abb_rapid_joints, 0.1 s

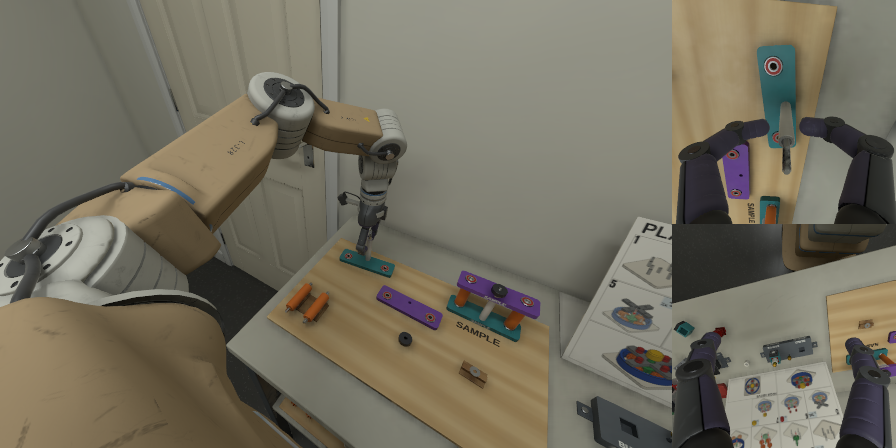R joints 145 29 -110 108 -83 46 74, 336 -229 309, 0 0 -100, 0 100 0, 126, tips 0 -74 146, 0 74 147. L joints 106 33 -127 67 -69 22 -34, 478 388 68, 0 1 -100, 92 38 0, 27, tips 0 23 129, 0 -21 130. Torso joints 468. Base. Head 48 39. Camera 81 67 548, 52 58 -63, 75 -67 0
T_ROB_R: MoveAbsJ [145.0,28.6,-110.5,108.4,-83.4,45.7,73.9], vmax, fine, tool0;
T_ROB_R: g_MoveTo 126.1;
T_ROB_R: Set_thumb [0.0,-74.4,146.1];
T_ROB_R: Set_index [0.0,73.6,146.7];
T_ROB_L: MoveAbsJ [106.3,33.0,-126.6,66.7,-68.5,22.0,-33.8], vmax, fine, tool0;
T_ROB_L: g_MoveTo 27.3;
T_ROB_L: Set_thumb [0.0,22.6,129.5];
T_ROB_L: Set_index [0.0,-21.3,130.2];
Set_torso [467.6];
Set_base [0.0,0.0,0.0];
Set_head [48.2,38.6];

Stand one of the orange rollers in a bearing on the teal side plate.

T_ROB_R: MoveAbsJ [144.9,28.6,-110.6,108.4,-83.3,45.5,73.9], vmax, fine, tool0;
T_ROB_L: MoveAbsJ [106.2,33.1,-126.5,66.5,-68.5,22.0,-34.0], vmax, fine, tool0;
T_ROB_L: Set_thumb [0.0,22.5,129.5];
T_ROB_L: Set_index [0.0,-21.4,130.1];
Set_base [-0.1,0.1,0.0];
